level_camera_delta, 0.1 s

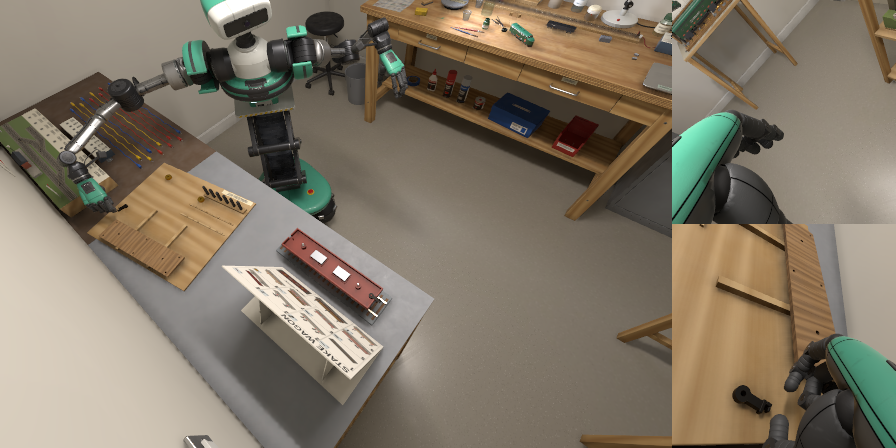R -928 954 731, 0 100 -1, 61 -1 -80, 13, tips 18 27 106, 18 66 108, 6 44 74, -10 41 66, -21 39 59. L 174 797 1185, 0 100 0, -58 -1 82, 96, tips 15 12 123, 21 -106 124, 4 -106 125, -13 -107 122, -28 -104 102. Base. Camera 1826, -5 84 55, 100 5 0

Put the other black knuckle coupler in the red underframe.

R501508501501501501500t500500501m500500500r500500500l500500499 L500500500 B500500500
